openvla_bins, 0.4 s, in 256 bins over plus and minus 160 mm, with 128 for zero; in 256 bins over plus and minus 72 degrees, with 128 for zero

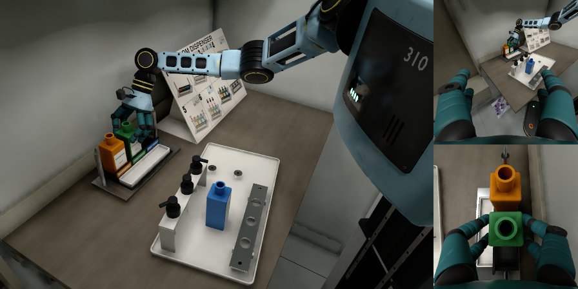R -258 -27 866, -30 94 13, -88 -33 34, 44, tips 19 -30 130, 19 30 131, -19 30 131, -19 -30 131. L 30 179 210, -45 -25 86, 89 -18 42, 112, tips 19 66 131, 19 -66 131, -19 -66 131, -19 66 131. Base. Camera 1506, 5 -78 -63

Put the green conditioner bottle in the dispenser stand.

127 128 128 128 128 128 72 128 115 131 128 148 133 128 148 133 128 109 133 128 128 128 128 128 128 255 128 128 128 128 128 128 128 128 128 128 128 128 128 128 128
